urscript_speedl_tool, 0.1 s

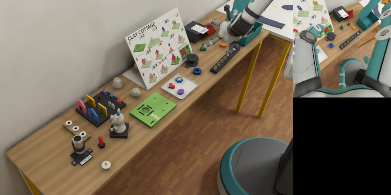R 360 764 1199, -2 66 75, 75 50 -43, 143, tips 0 -79 147, 112 -36 129, 47 64 147, -47 64 147, -112 -36 129. Base. Camera 1083, 0 70 72, 100 0 0

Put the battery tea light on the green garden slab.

speedl(in_tool([-0.165, 0.052, -0.143, -0.28, -0.17, 1.41]), a=5)
rq_move(52)
set_thumb([0.000, 0.016, 0.001])
set_index([0.000, 0.000, 0.000])
set_middle([-0.020, -0.026, 0.000])
set_ring([0.020, -0.026, 0.000])
set_little([0.000, 0.000, 0.000])
set_base([0.000, 0.000, 0.00])
